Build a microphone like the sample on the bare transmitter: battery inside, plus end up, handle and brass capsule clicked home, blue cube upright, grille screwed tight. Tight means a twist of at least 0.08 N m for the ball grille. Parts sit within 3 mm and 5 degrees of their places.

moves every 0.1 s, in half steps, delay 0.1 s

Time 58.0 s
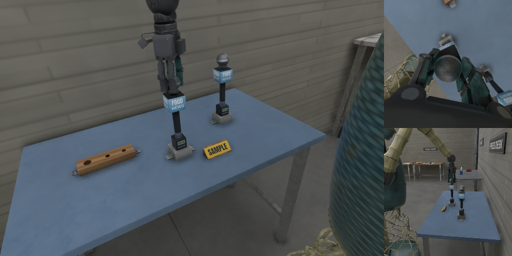C531 R481561418500600500528500596046e560422378

hold
hold
hold
R500500500503494500500
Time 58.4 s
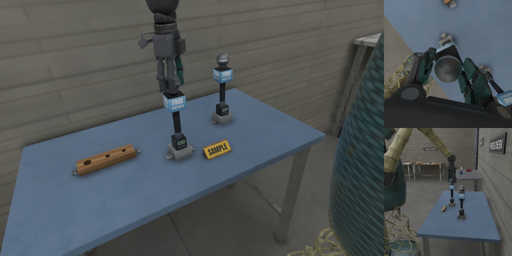C531 R481561418500600499528500596058e560422378

R500500500501460498500e513496534
R500500497500418500500
R502500501498398499500
R502502501498394499500e531504594
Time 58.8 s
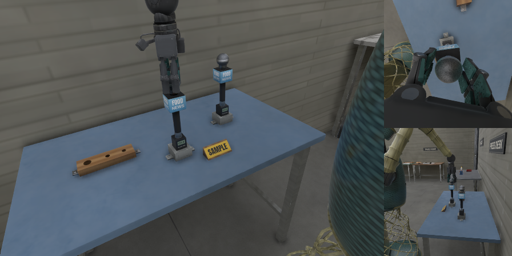C531 R481561417500600500488500599058e563421385

R498500496500394500500
R500500497500394500500e531514594
R501500498498394499500
R500500500498394499500
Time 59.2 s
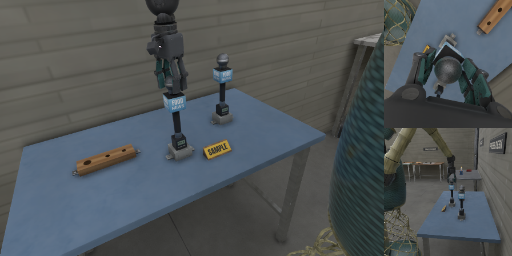C531 R481561417500600500421500561058e569423404

R500500500500394500500e528530591
R500500497500394500500
R503500500498394499500
R503500500498394499500e523542585
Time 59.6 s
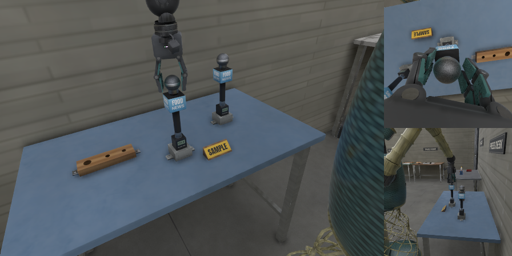C531 R481561418500600500401500486058e575429423

R501500498500394500500
R500500500500394500500e519550576
R500500500500394500500
R502500501498394499500e514552567
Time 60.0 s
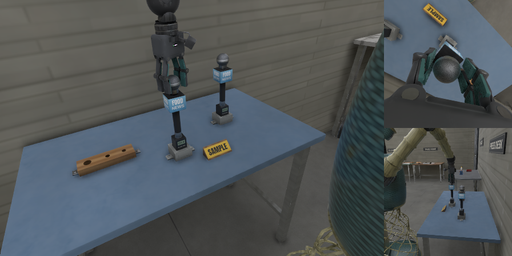C531 R481561418500600500441500419058e579438440

R500500500498394499500
R500500500500394500500e509554557
R500500500500392500500
R502500501500392500500e507552548
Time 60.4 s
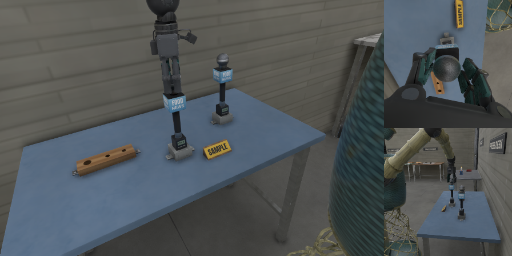C531 R482561418500600500517500401058e582450454

R500500500500394500500
R498502499500394500500e505548538
R497500500500394500500
R499500502500394500500e504546532
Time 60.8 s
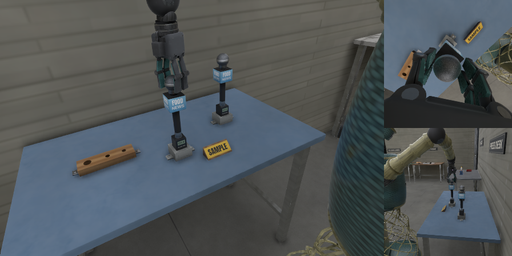C531 R482561419500600500582500443058e584460463

R500500500500394500500
R498500499500394500500e501544527
R498500499500392500500
R498500499500392500500e499540523
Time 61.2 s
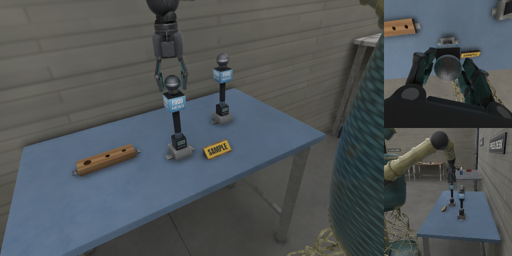C531 R481561419500600500598500519058e584469469

R498500499500392500500
R498500499500394500500e497540519
R498500499500394500500
R500500497500398500500e498534514
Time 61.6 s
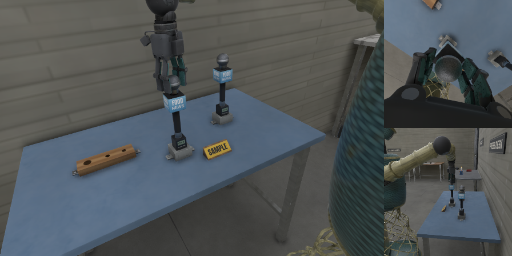C531 R481561419500600500555500584058e584478473

R500500497500432500500
hold
hold
R500500500500500500477
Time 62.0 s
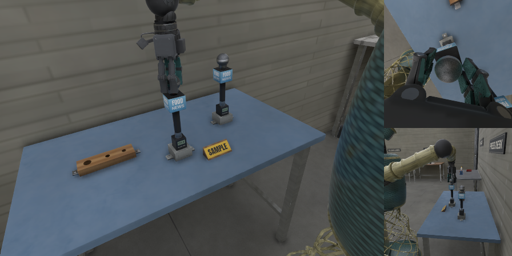C531 R481561419500600500518500598058e584482475

hold
hold
hold
R500500497500506500500
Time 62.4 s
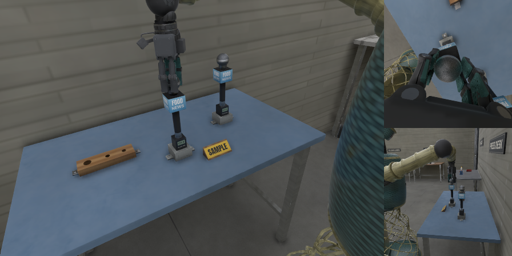C531 R481561419500600500518500598047e584482475

R501500498500540500500
R500500500500582500500e501476490
R500500500500602500500
R500500500500606500500e500468484
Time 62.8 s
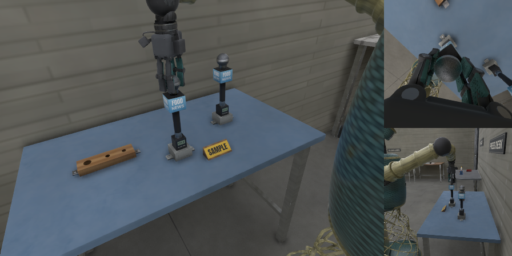C531 R481561419500600500555500584046e584479474

R501500498500608500500
R503500500500606500500e500466482
R503500500500606500500
R501502498498606499500e498462477
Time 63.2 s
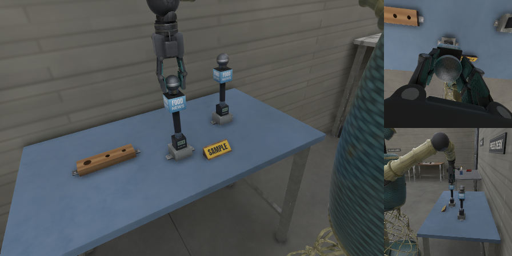C531 R481561419500600500596500529046e584472470

R501502498498608499500e496462473
R500502500500608497500e496460471
R501502498500606497500e494458469
R501502498501608498500
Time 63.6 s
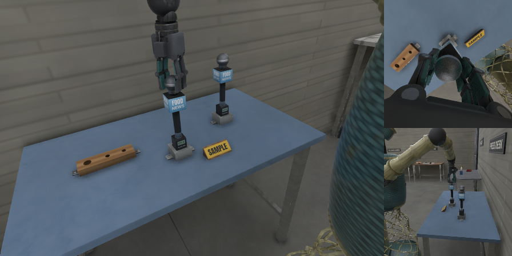C531 R481561419499600500588500452046e584463465

R501502498500608500500e492454462
R501502498498606499500
R501502498498606499500e492456457
R500502497498608499500
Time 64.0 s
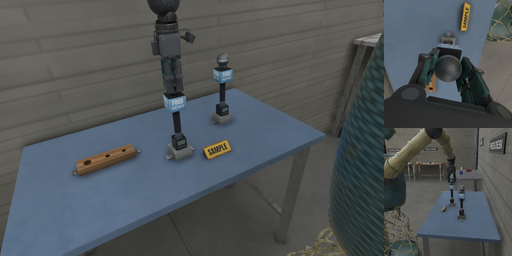C531 R482561419500600500517500401046e583452457

R500502497500608500500e488454448
R500502497500606500500
R498502499500606500500e485452440
R498502499500608500500
